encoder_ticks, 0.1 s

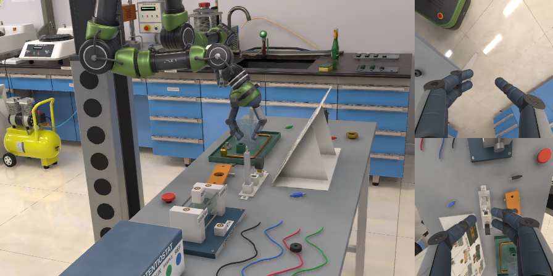R joints -3 -23 116 -12 -55 -162, 386 -225 187, 1 -1 -100, -98 21 -1, 25, tips 0 -22 146, 12 21 146, -12 21 146. L joints 68 -3 93 -33 -66 -123, 181 619 150, 0 0 -100, -47 88 0, 38, tips 0 29 145, 12 -27 146, -12 -27 147. Torso joints 799. Base. Camera 541 -1614 651, -18 93 -32, 98 17 -5
2015,1791,3369,1911,1428,210,25,0,-22,146,12,21,146,-12,21,146,2824,2015,3108,1676,1302,647,38,0,29,145,12,-27,146,-12,-27,147,799,0,0,2048

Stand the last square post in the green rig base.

2020,1793,3351,1908,1439,222,26,0,-22,146,12,21,146,-12,21,146,2824,2015,3108,1676,1302,647,38,0,29,145,12,-26,146,-12,-27,147,799,0,0,2048
